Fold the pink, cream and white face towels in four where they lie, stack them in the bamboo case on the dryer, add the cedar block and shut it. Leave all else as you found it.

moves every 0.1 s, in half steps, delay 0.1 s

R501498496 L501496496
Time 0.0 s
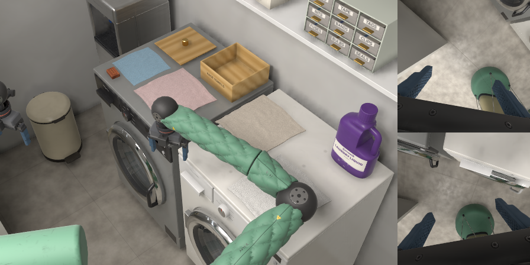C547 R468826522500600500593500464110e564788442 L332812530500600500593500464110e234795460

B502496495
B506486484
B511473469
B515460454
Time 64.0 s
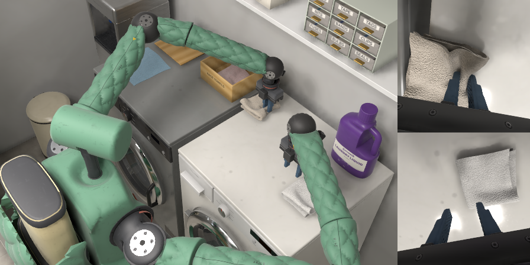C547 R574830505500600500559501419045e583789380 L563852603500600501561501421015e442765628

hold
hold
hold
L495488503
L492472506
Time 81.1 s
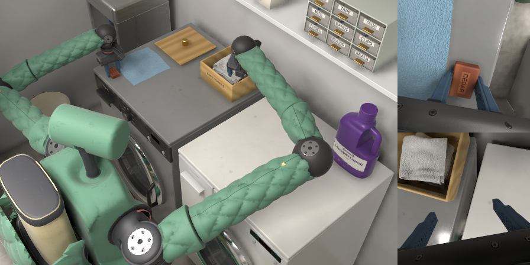C547 R538813605506594534592508461101e576769468 L397854665500600500416500446039e287831613

R496482457502460492500
R496484457502460494503
R495484459502464494500
R497488462502466494500
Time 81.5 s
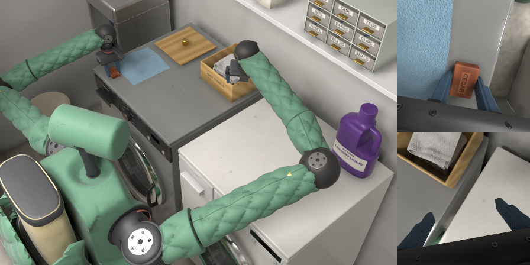C547 R537810597501593536599503490110e579771459 L397854665500600500416500446039e287831613

R496488470502474494500
R498492479501482496500
R497494489
R497496495500496500500
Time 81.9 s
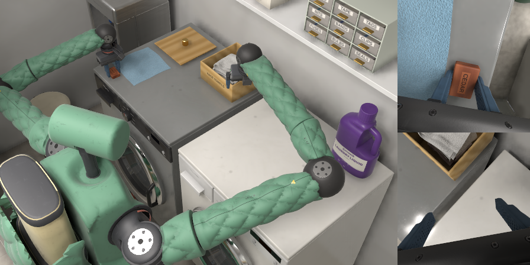C547 R537808592498593537600499507110e582773454 L397854665500600500416500446039e286831613

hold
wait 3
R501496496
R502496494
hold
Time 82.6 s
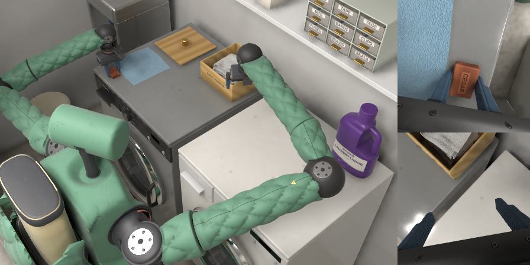C547 R537808592498593537600499508110e582773453 L397854665500600500416500446039e287831613

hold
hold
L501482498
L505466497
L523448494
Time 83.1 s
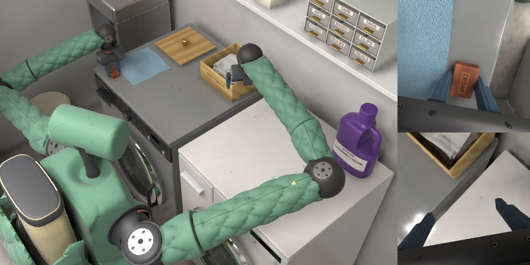C547 R537808591498593537600499508110e582773453 L397853666500600500416500446039e287830613

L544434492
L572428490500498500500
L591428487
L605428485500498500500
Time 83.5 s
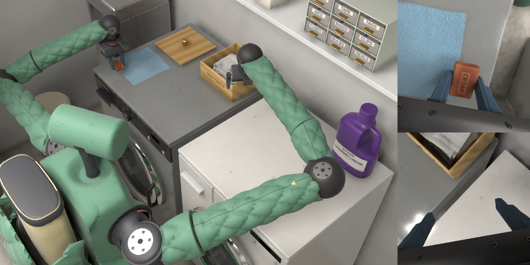C547 R537808591498593537600499507110e582773453 L405841665500600500416500445040e293823620

L609428484
L613436485501498498500
L613450485501498498500e594418549
L617464484500496500500e602416544
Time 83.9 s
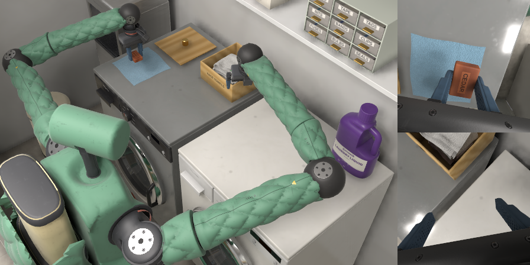C547 R537808591498593537600499508110e582773453 L428828663500600500417500444039e310807632

L619478485
L626490483
L628494483501498498500
L626496483e617446528
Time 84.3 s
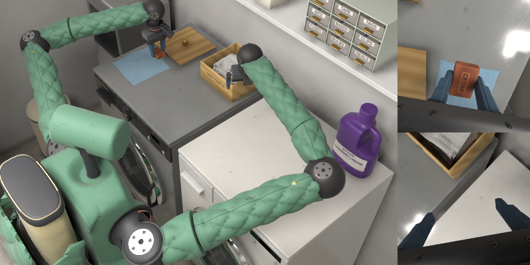C547 R537808591498593537600499507110e582773453 L453823660499600500418499443039e331791641

L628498483501498498500e622448523
L626496483501498498500e624454518
L628498483501496498500e630460513
L625496485e631464507
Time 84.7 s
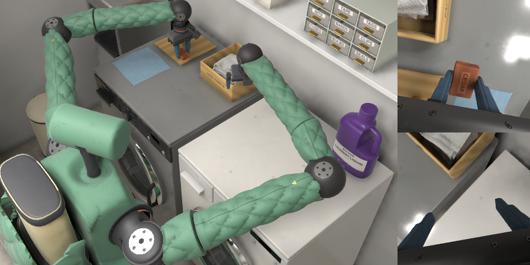C547 R537808591498593537600499507110e582773453 L480823658500600499419499441039e354780646

L628496483e637470503
L625496485502498499500e636480498
L625498485e638484493
L617504484501498498500e631490488
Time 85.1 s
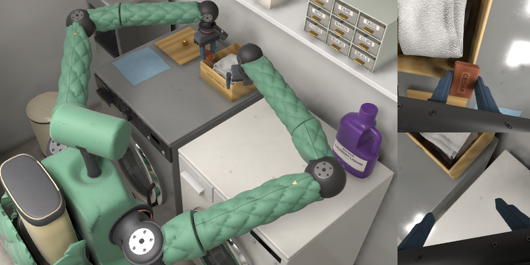C547 R537808591498593537600499507110e582773453 L506823655500600500420500440039e380773646

L606514485500498500500
L585528487
L563540491
L539542495
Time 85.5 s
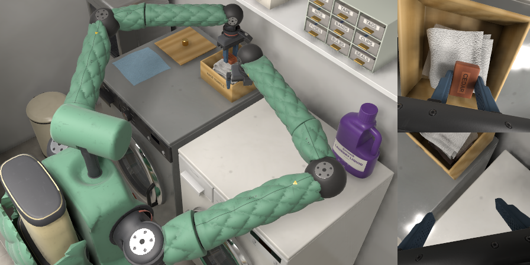C547 R537808591498593537600499508110e582773453 L530828653499600500421499439039e405773644

L520540495e535524500
L505528497e523516500
L501518496501500498516
hold
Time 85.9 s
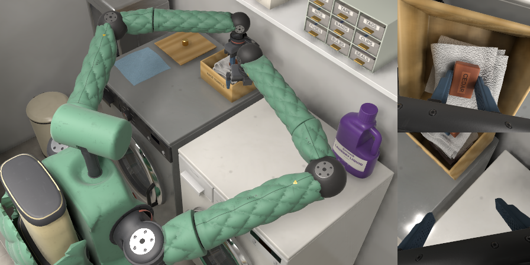C547 R537808591498593537600499508110e582772453 L534836653500600500421500439039e407775644

L501498498500500500523
L501494498
L499492498
hold
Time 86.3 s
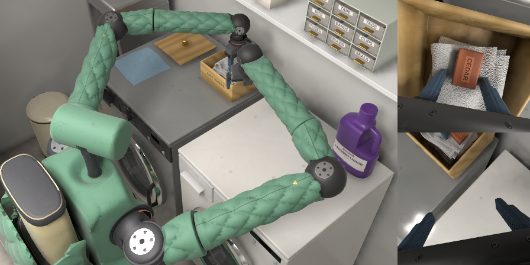C547 R537808591498593537600499507110e582773453 L535837653500600500421500439062e408775644

hold
hold
hold
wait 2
L498484499500496500500
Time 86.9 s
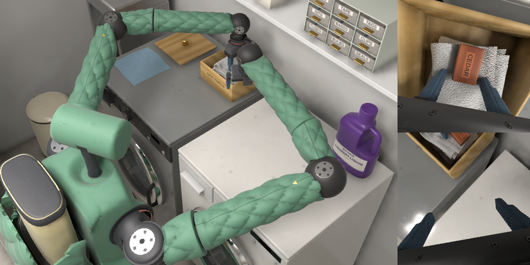C547 R537808591498593537600499508110e582773453 L534836653500600500421500439062e407775644

L495468503500490500500
L486450511500480500500
L474444524502470501500e491484495
L455452545502456501500e477486500
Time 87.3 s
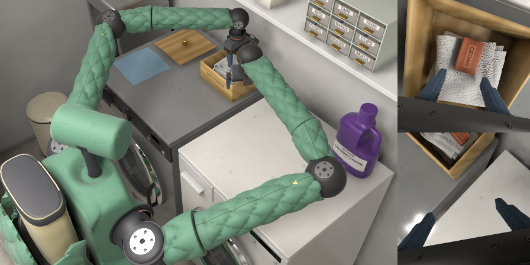C547 R537808591498593537600499508110e582772453 L533830655500600500427500431062e406773644

L437468565500446500500e463498506
L424486580500442500500e453508509
L418494588500438500500e449512510
L416496588500436500500e452512509
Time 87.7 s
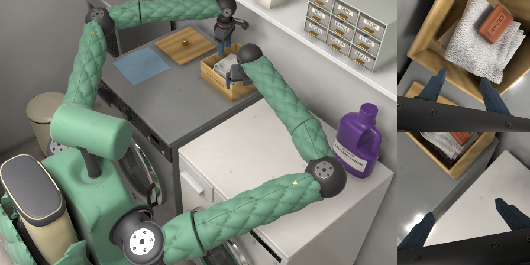C547 R537808591498593537600499508110e582773453 L517825671500600500464500407062e392771645

L416494588500436500500e454512507
L416494588500438500500e460514507
L416496588502438501500e465514506
L415496590502436501500e467516505
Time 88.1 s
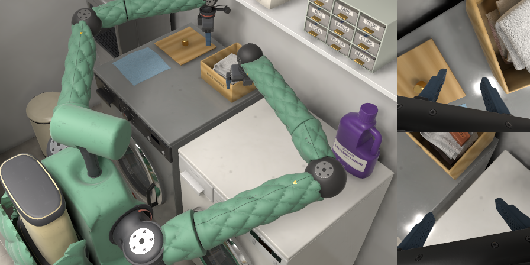C547 R537808591498593537600499507110e582773453 L502824687500600500503500400062e382772646

L415496590500436500500e474516505
L419496585500440500500e480516505
L425496578502444501500e485510502
L443496558502458501500
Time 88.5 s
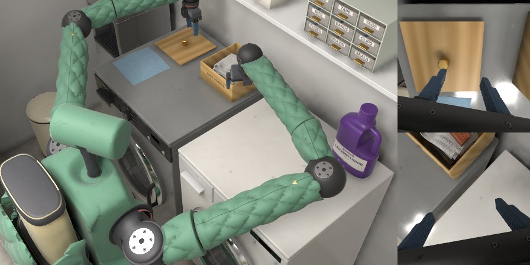C547 R537808591498593537600499508110e582773453 L484825706501600500546499411062e372775647

L462494539502470501500
L480496517
L494496505500496500500
hold
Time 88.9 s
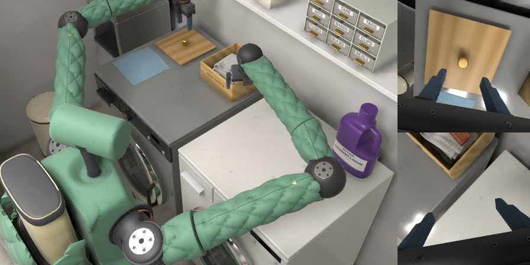C547 R537808591498593537600499508110e582773453 L477824714500600500562500421062e368776646

hold
L499496496
hold
L499496496
L500494494
hold
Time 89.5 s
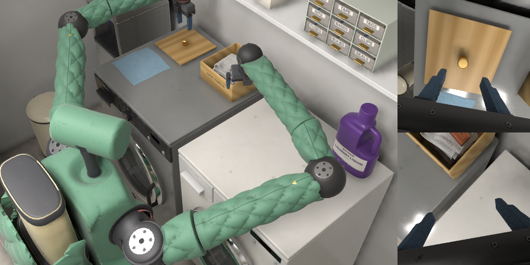C547 R537808591498593537600499508110e582773453 L477825714500600500562500421062e368776646

hold
L499496498
hold
L499508498500500500493
L499526498
L498550499499500502491
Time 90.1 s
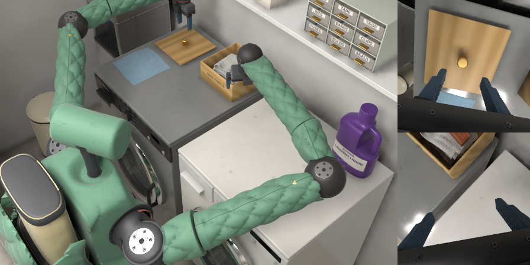C547 R537808591498593537600499508110e582773453 L477825713501600500562500421061e368776647

L498570501e519524508
L498580501e520530510
L498574499e518530509
L499558498e519526508
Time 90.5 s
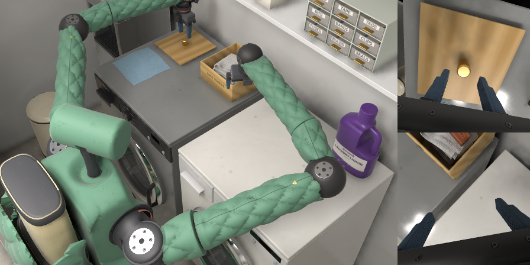C547 R537808591498593537600499508110e582773453 L477839714499600500562500421052e368780648

L499538498
L499518498502500499478
L497504495
L497498495500500500460
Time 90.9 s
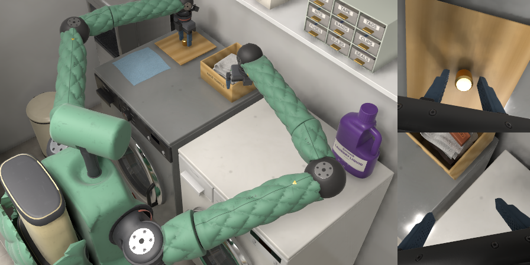C547 R537808591498593537600499508110e582773453 L477849714500600500561500421052e368784649

L501494498500500500475
hold
hold
hold
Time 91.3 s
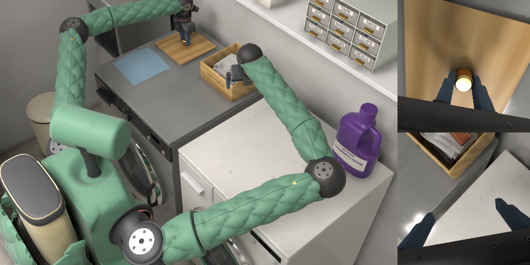C547 R537808591498593537600499508110e582773453 L477849714500600500561500421029e367784649

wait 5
L501482498
L501470496
L507446490
L512424481e532476499
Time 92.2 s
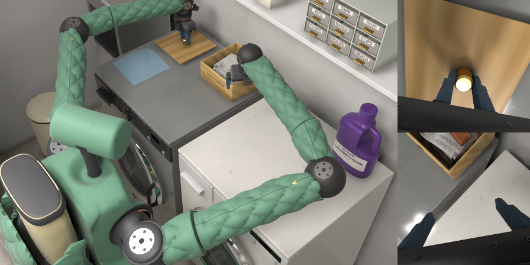C547 R537808591498593537600499508110e582773453 L477847714500600500561500421029e368783648

L524408469500500500500e535464494
L533402460
L541404452
L545416446
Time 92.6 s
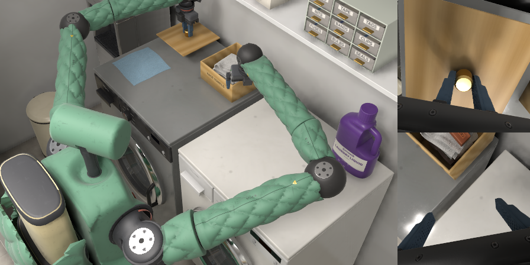C547 R537808591498593537600499508110e582773453 L482831709500600500562500421029e370777647

L554440437e552470492
L565462427e558476494
L572482419e562484495
L575490414e566486494
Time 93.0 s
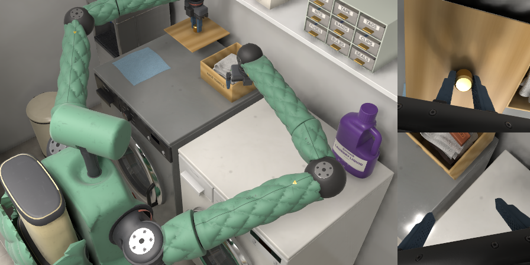C547 R537808591498593537600499508110e582773453 L495818695500600500562500421029e379769645

L575496414e569488493
L575494414e571492494
L576494412e576490491
L575494414e578490490
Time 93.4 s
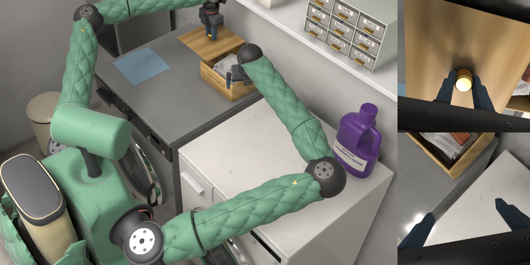C547 R537808591498593537600499508110e582773453 L511818678500600500562500421029e390766643

L572494417e579492488
L569498420e577494487
R499498498 L560504432504500499500e569496487
L550508444507500498500e560498488
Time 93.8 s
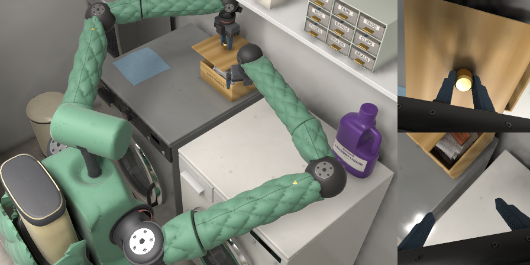C547 R537808591498593537600499508110e582773453 L524819664500600500562500421029e399763642

L530508463507500498500e544504492
L517508476504500499500e535506496
L505510491e525510499
L502512494
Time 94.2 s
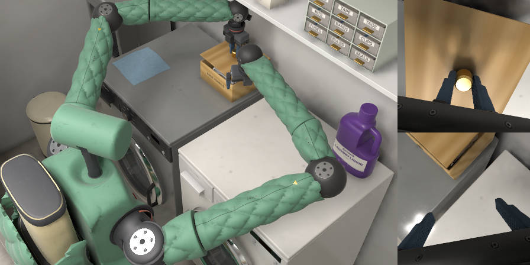C547 R537808591498593537600499508110e582773453 L532822655500600505562503421029e405762640

L498508485
L497500474
L496498478498500499500
L497500491496500501500
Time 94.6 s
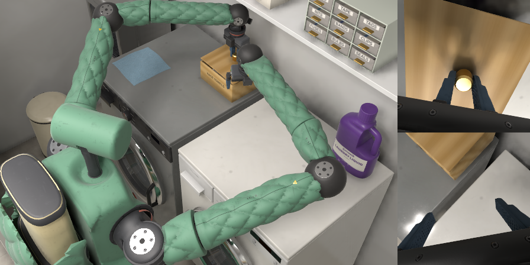C547 R537808591498593537600499508110e582773453 L532824653500600505562504421029e405762640

L499504498493500502500
L501506498493500502500
L501506498
L501502498498500499500
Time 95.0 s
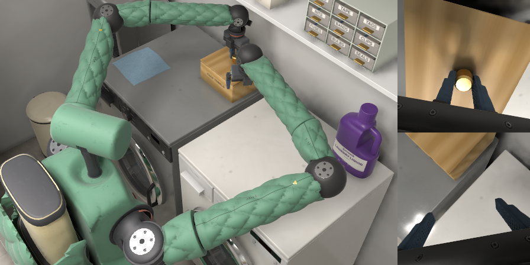C547 R537808591498593537600499508110e582773453 L532826652499600501562501421029e406764641

hold
hold
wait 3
L499496498500500500516
L499494498500500500531
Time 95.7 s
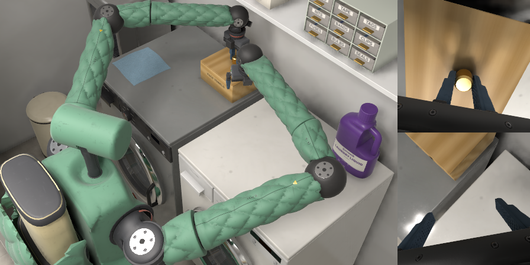C547 R537808591498593537600499508110e582773453 L532827652500600500562500421029e406765641

L499490498
L497488497
L483486493503504497500
L462484487504506493513e467500507
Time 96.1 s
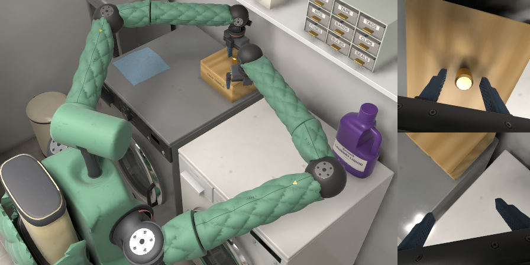C547 R537808591498593537600499508110e582773453 L532826652500600500562500421060e405764641

L431474478506512487500e426500512
L409464469509516484514e396504513
L392458464510518480500e373514513
L384456462510520480515e364524510
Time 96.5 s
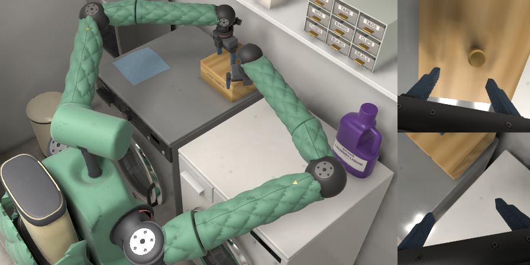C547 R537808591498593537600499508110e582773454 L520822649508600504556499417087e388764643

L384458462510520480500e365534504
L388458461510520480508e369542499
L392460462509518482500e374550494
L399462466509518484500e388550490
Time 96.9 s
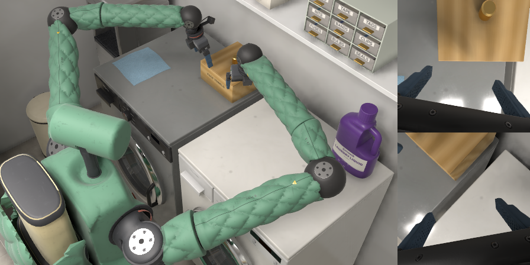C547 R537808591498593537600499508110e582773453 L496813641524597510543499410110e357770643

L421470472508514488500
L447478480505510491500
L476488489
hold
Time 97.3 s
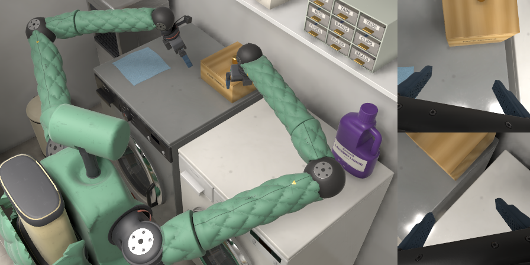C547 R536808591498593537600499507110e582773453 L479808635535593513533500406110e337779640

hold
hold
hold
hold
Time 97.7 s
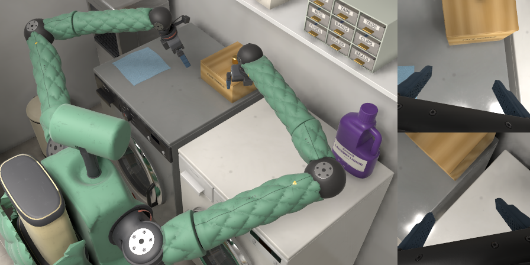C547 R537808591498593537600499508110e582773453 L478807635535593512533500406110e336780640

L499498498
hold
hold
hold
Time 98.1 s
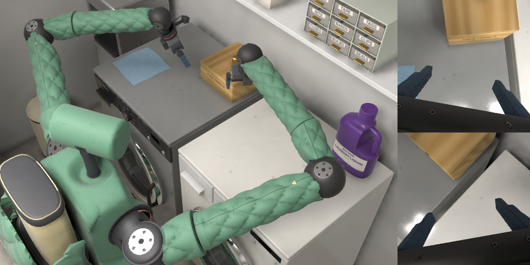C547 R537808591498593537600499508110e582773453 L478808635535593512533500406110e336780640

hold
hold
hold
hold
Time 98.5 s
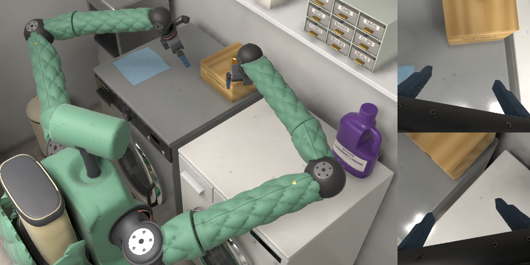C547 R537808591498593537600499508110e582773453 L478808635535593512533500406110e336780640

hold
hold
hold
